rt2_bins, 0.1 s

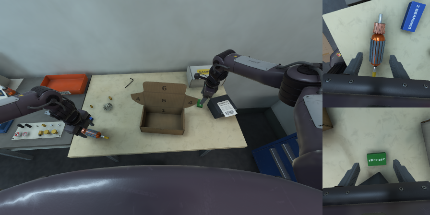R 598 -250 857, 2 10 -99, 97 -26 -1, 74. L 385 388 855, 0 0 -100, 96 -26 0, 59. Base. Head 0 58. Camera 126 3 1503, 52 0 -85, 0 -100 0

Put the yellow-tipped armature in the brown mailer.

0 128 128 126 128 128 129 85 128 128 128 128 128 128 118 128 128 128 128 128
